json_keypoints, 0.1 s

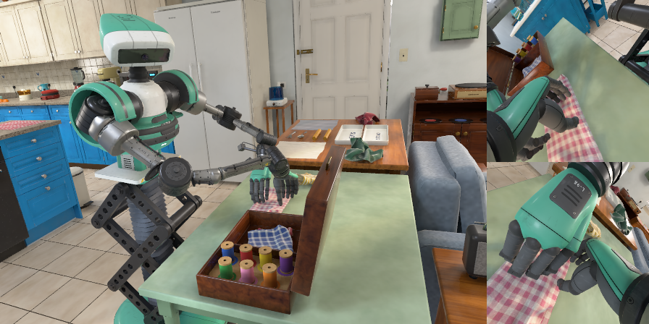R 492 121 23, 0 0 -100, 0 100 0, 47, tips 15 16 124, 21 78 126, 4 78 125, -13 78 122, -28 81 109. L 399 120 24, 2 0 -100, 0 100 0, 48, tips 15 -16 124, 21 -78 126, 4 -78 125, -13 -79 121, -28 -81 109. Base. Camera 810 -987 564, -37 87 -32, 93 36 -9
{"right": {"points": [491.6, 120.4, 143.0, 492.0, 87.0, 22.9, 491.6, 154.5, 23.1], "thumb": [14.8, 15.7, 124.2], "index": [21.1, 78.0, 125.5], "middle": [4.1, 78.3, 125.2], "ring": [-12.9, 78.3, 122.1], "little": [-27.9, 80.7, 109.2]}, "left": {"points": [396.4, 120.1, 144.0, 399.4, 153.6, 23.9, 399.2, 86.1, 24.1], "thumb": [15.3, -15.6, 124.5], "index": [21.0, -78.2, 125.7], "middle": [3.8, -78.0, 125.2], "ring": [-12.7, -78.8, 121.5], "little": [-27.6, -80.8, 109.0]}, "base": [0.0, 0.0, 0.000]}

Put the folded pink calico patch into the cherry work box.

{"right": {"points": [491.3, 120.4, 139.1, 491.6, 87.2, 19.0, 491.3, 154.3, 19.3], "thumb": [14.9, 15.8, 124.2], "index": [21.1, 78.1, 125.5], "middle": [4.2, 77.5, 125.1], "ring": [-12.8, 77.9, 122.0], "little": [-27.8, 80.9, 109.1]}, "left": {"points": [396.5, 120.2, 140.3, 399.4, 153.8, 20.3, 399.3, 86.1, 20.4], "thumb": [15.4, -15.4, 124.5], "index": [21.0, -78.3, 125.7], "middle": [3.9, -77.8, 125.2], "ring": [-12.7, -79.3, 121.4], "little": [-27.6, -81.4, 109.0]}, "base": [0.0, -0.2, 0.000]}
